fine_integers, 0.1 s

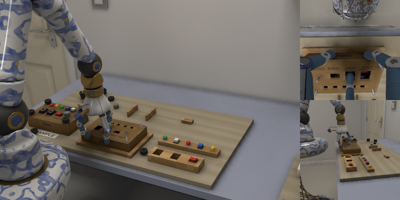R 351 -68 70, 4 1 -100, 51 86 3, 68, tips 0 -45 146, 36 21 145, -33 19 147. Base. Camera -592 -832 766, 77 46 -44, 48 -87 -7
35117,-6821,6999,8157,29987,350,6773,0,-4485,14645,3648,2112,14493,-3345,1926,14663,0,0,0

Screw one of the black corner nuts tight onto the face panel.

35098,-6825,7031,8158,29985,351,6458,0,-4164,14630,3618,2052,14572,-3341,1878,14697,2,-3,1
